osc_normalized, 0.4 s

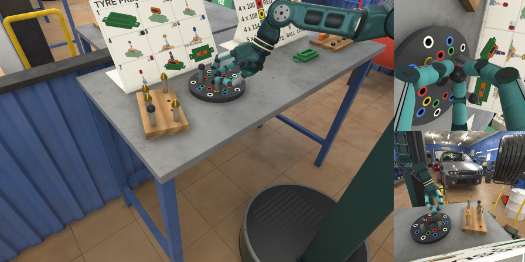R 375 222 85, 73 31 -61, 68 -31 66, 17, tips 0 -17 152, 12 7 152, -17 10 153. Base. Camera -159 685 464, 61 -43 -66, -58 -81 -1

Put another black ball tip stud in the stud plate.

[0.002, 0.001, -0.025, 0.000, 0.000, 0.000, 0.97, 0.000, 0.000, 0.000, 0.006, 0.006, 0.006, 0.000, 0.000, 0.000, 0.000, 0.000, 0.000]
